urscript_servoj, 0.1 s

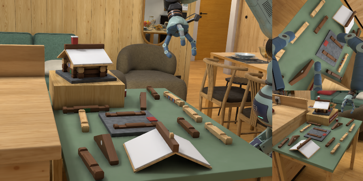R joints -3 21 84 43 73 -35, 500 193 255, -7 65 -76, 93 32 18, 94, tips 0 -60 146, 45 26 147, -45 26 147. Torso joints 196. Base. Camera 851 1511 426, -13 -96 -25, -99 12 6
servoj([-0.0582, 0.3697, 1.4607, 0.7418, 1.2733, -0.6146])
rq_move(86)
set_thumb([0.000, -0.060, 0.146])
set_index([0.045, 0.026, 0.147])
set_middle([-0.045, 0.026, 0.147])
set_torso([0.196])
set_base([0.000, 0.000, 0.0000])

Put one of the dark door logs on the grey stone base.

servoj([-0.1101, 0.4793, 1.2503, 0.6816, 1.3042, -0.5751])
rq_move(119)
set_thumb([0.000, -0.052, 0.146])
set_index([0.035, 0.020, 0.147])
set_middle([-0.035, 0.020, 0.147])
